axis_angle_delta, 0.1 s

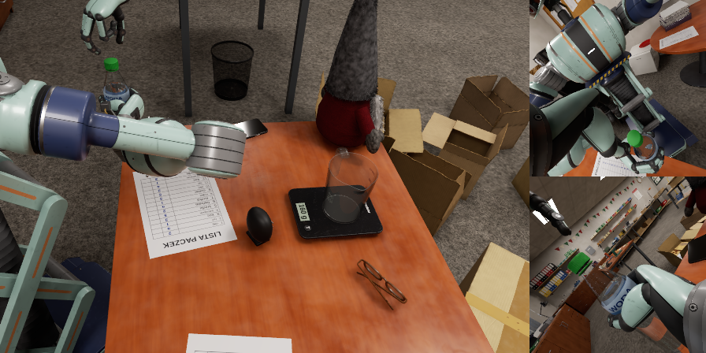R 418 -15 192, 9 98 -16, 100 -9 -2, 25, tips 15 25 123, 21 68 124, 4 63 124, -12 70 121. L 414 -44 350, -1 0 -100, 100 -7 -1, 50, tips 15 -15 124, 24 -80 125, 6 -80 125, -10 -40 66. Camera -163 -846 866, 62 37 -70, 58 -81 9

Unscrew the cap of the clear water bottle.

right position: 0.0 0.0 0.0; rotation: -0.97 0.23 0.05 0.3; gripper: 1.1; thumb: 0.3 2.1 -0.5; index: 0.0 -1.0 -0.2; middle: 0.0 -0.8 -0.4; ring: -0.1 -0.3 -0.1
left position: 0.2 0.3 -1.6; rotation: -0.02 -0.11 -0.99 4.7; gripper: 5.2; thumb: 0.0 0.1 0.0; index: 0.0 0.0 0.0; middle: 0.0 -0.1 0.0; ring: 0.0 0.0 -0.1
